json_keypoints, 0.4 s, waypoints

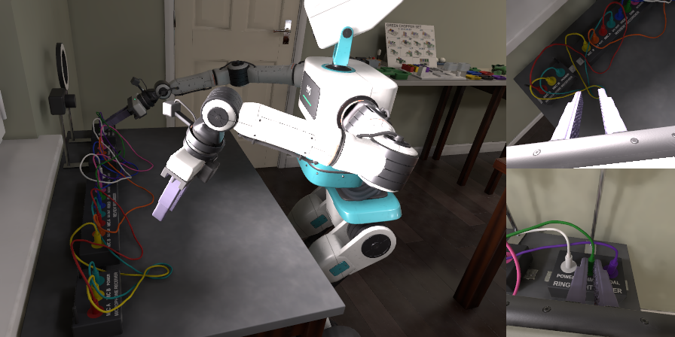R 828 -298 783, 83 17 -54, 20 -98 -1, 11. L 533 442 920, 39 -17 -90, -43 -90 -1, 30. Base. Camera 466 1088 1370, -14 -87 -47, -99 11 9
{"right": {"points": [729.1, -318.4, 847.0, 825.4, -283.1, 782.8, 831.4, -313.1, 782.6]}, "left": {"points": [485.8, 463.0, 1028.9, 522.3, 419.9, 920.1, 543.4, 464.8, 920.8]}, "base": [0.0, 0.0, 0.000]}

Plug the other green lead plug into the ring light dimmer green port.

{"right": {"points": [730.9, -318.4, 851.7, 825.4, -289.0, 783.1, 829.4, -308.6, 783.0]}, "left": {"points": [487.2, 462.6, 1028.9, 523.4, 419.7, 920.1, 544.6, 464.6, 920.7]}, "base": [-0.1, 0.0, 0.000]}
